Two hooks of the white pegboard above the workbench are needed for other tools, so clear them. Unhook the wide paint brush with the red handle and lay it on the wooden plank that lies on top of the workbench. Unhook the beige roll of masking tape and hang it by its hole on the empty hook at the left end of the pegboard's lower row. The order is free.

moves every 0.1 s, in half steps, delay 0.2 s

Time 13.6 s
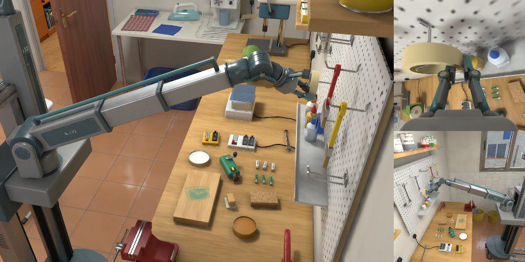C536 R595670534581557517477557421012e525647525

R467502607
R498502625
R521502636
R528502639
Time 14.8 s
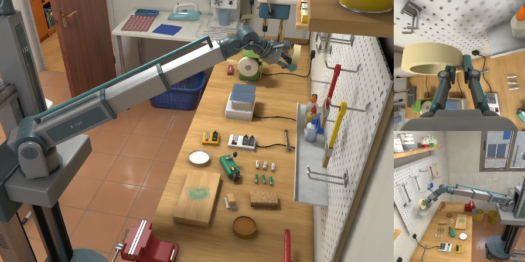C536 R593670589581557517476557421012e524647574

R543500507
hold
hold
hold
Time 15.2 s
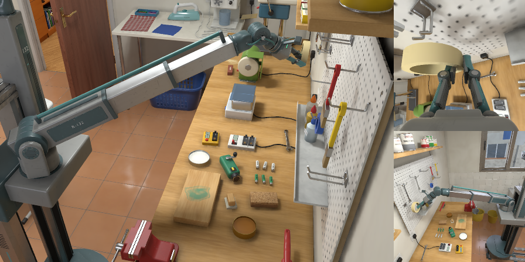C536 R604671597581557517476557421012e535647582

hold
R515498497
R532498495
R548498492
R553500492
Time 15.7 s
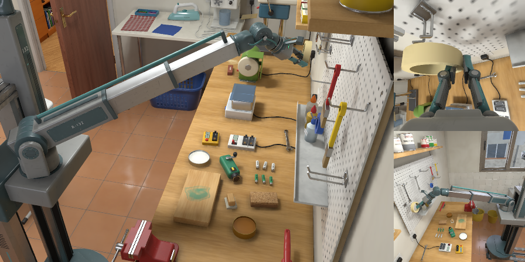C536 R605671597581556517477557421012e536647581

R553500489
R550502489
R542510490
R532520493
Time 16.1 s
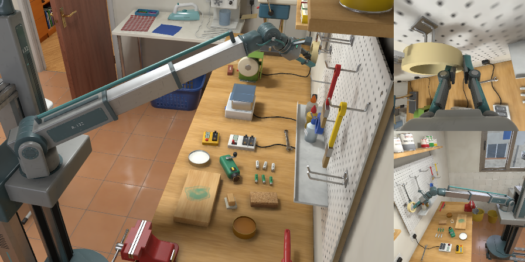C536 R613670595581557517477557421012e544647580

R519528495
R510530498
R503522500
R502514501
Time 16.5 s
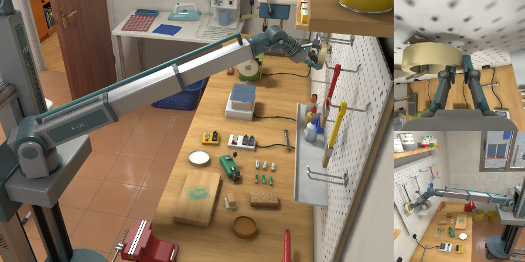C536 R619673594581557517477557421012e550649579

hold
R500502500
hold
hold
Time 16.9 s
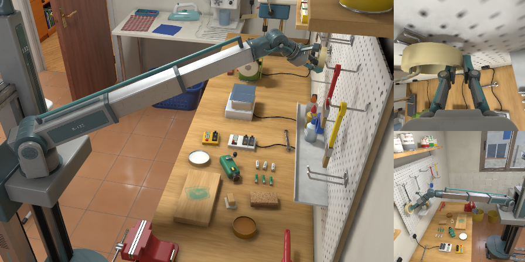C536 R620676594581556517477557421012e550651579

R500500500500500500518
hold
hold
hold
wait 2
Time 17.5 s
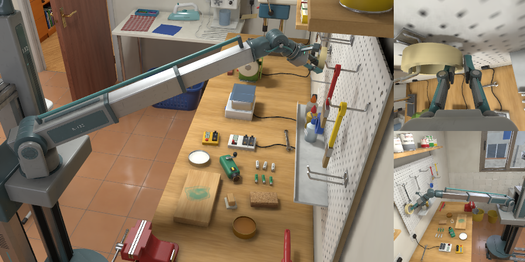C536 R620676594581556517477557421020e550651579

hold
hold
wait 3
R477498502500500500510
R452494505
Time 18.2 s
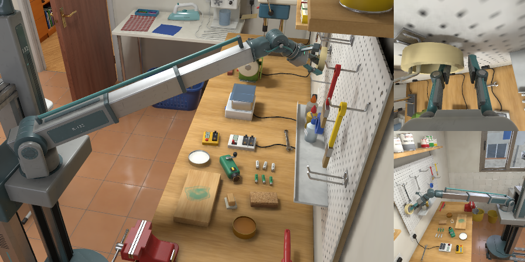C536 R620676594581556517477557421031e550651579

R417490513
R394484516
R377480511498500499500
R374474496496500499500
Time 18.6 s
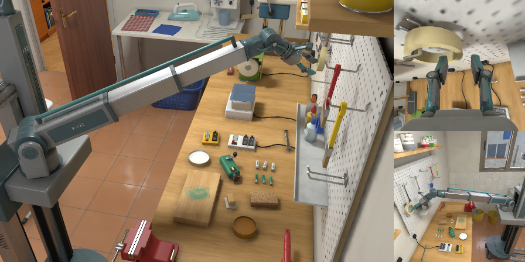C536 R614675595581556517477557421041e544651580

R390466457490500500500
R412460418486500499500
R439456385483500499500
R456456371481500498500
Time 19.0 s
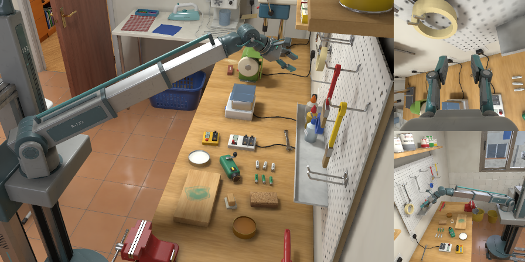C536 R592670593581556515477555420041e525648580

R466456364481500498500
R469456364480500496500
R470456362480502496500
R470456362480502496500
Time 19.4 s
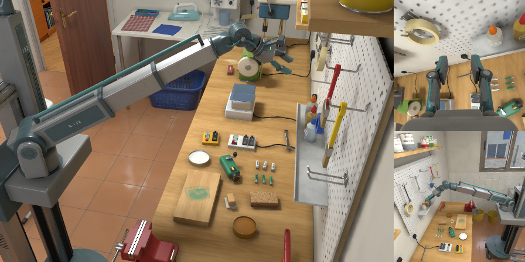C536 R584663573582557510478547414041e516642565

R470456362478502498500
R470456362478500498500
R470456362478500498500
R470456362480502496500
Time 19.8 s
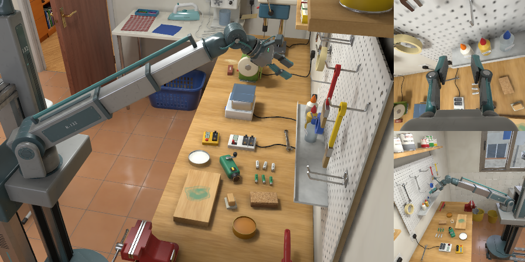C536 R579656550583556503478537410041e510636549

R469456364480502496500
R469456364481502498500
R470456362481500498500
R470454362480500496500
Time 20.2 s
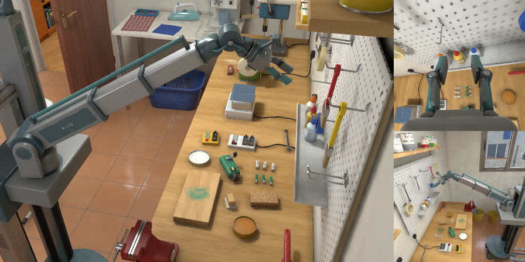C536 R574649528584555496478526406041e505631533

R470456362480500496500
R469456364480502496500
R469456361480502496500
R472454364480502496500
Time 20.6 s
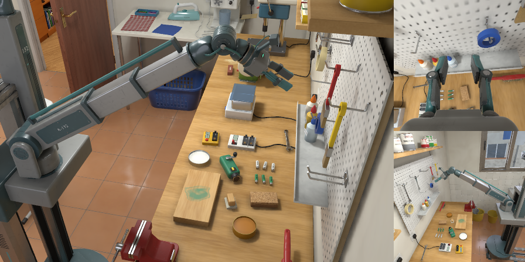C536 R568642505584553490479516404041e500625516

R484456365481502498500
R501460372481500498500
R536468393486500499500
R567480418488500498500
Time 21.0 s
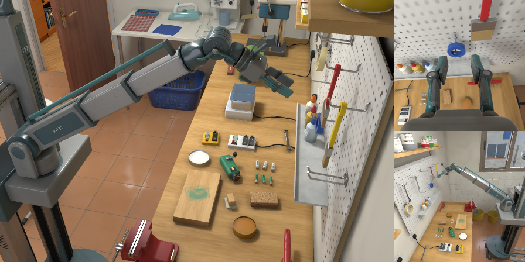C536 R564634483585550484478506403041e495620499

R588490446
R591496468
R576498480
R558500486
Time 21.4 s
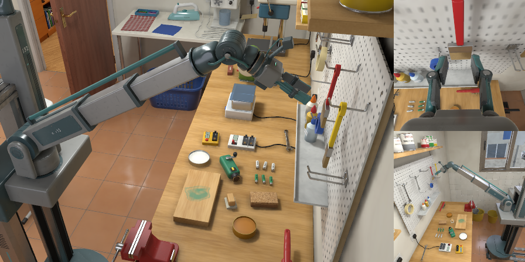C536 R574631470585549482479500402041e503617487

R535500492
R518500497
hold
hold
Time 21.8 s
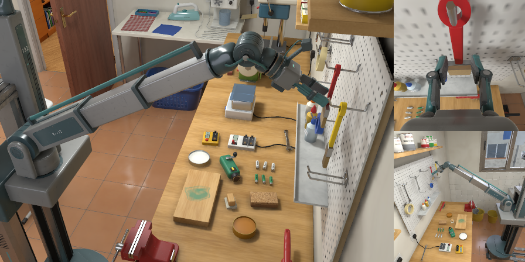C536 R583631467585549481479500402041e514616484

hold
R503502500
R504502501
hold
R504500501
hold
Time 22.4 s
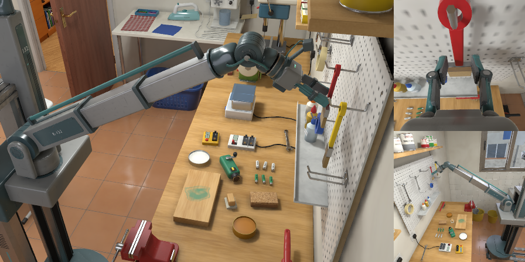C536 R584631467585548481478500402041e515616484

hold
R500500500
hold
R500500500500500500460
hold
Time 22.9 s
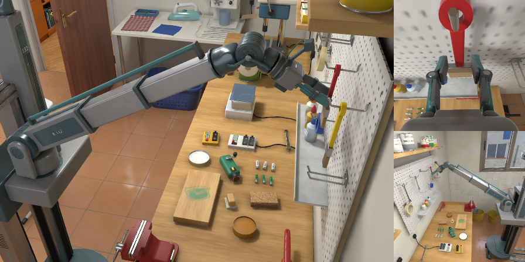C536 R585631467585548481478500402041e515616484

hold
hold
hold
hold
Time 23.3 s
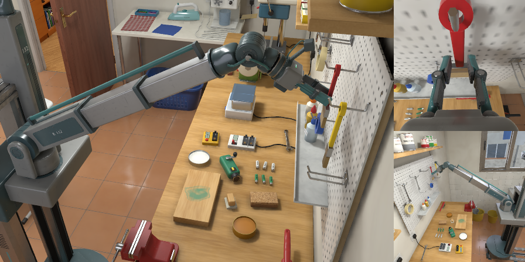C536 R585631467585548481478500402021e515616484

hold
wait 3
R492496501502500507500
R482494503503500513500
R472488506505500522500
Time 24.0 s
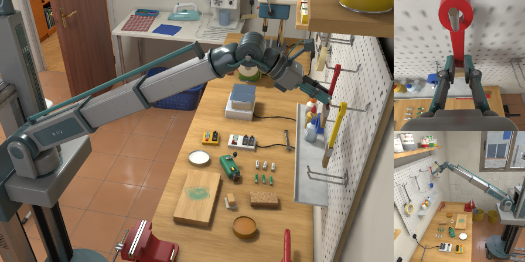C536 R585631467585548481478500402015e515616484

R465486508506500528500
R460484508508500535500
R457486509508500538500
R460486508508500540500
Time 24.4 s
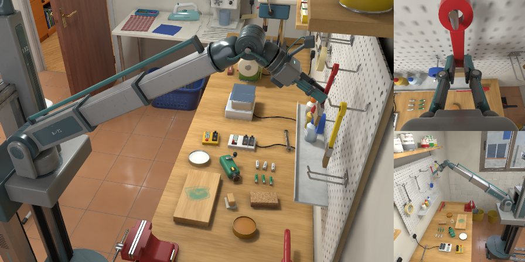C536 R582630468581555482478500402015e515610484

R462484508508500540500
R465480508509500543500
R468478507510500544500
R469476506509500546500
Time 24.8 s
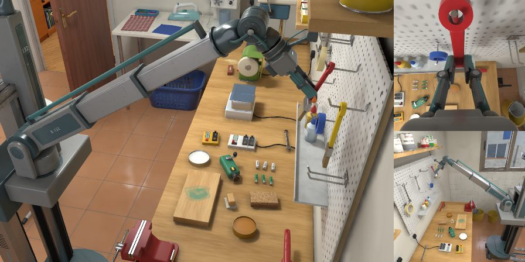C536 R574627470566574485478500402015e517599484

R472474506510500544500
R475472505508500540500
R479474504508500535500
R482476503504500527500
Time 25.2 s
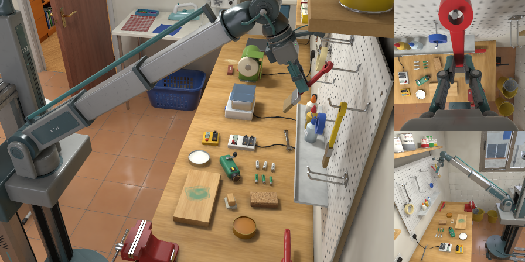C536 R569624471546588490478500402015e523588482

R485478503503500518500
R486478504
R486478504
R482476503
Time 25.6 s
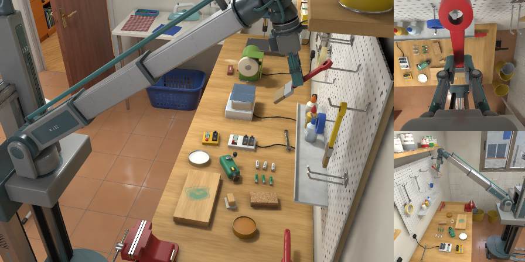C536 R566619471530595493478500402015e529580481

R475476505
R467484506502504494500
R458496510504510488500
R443512513506518479500
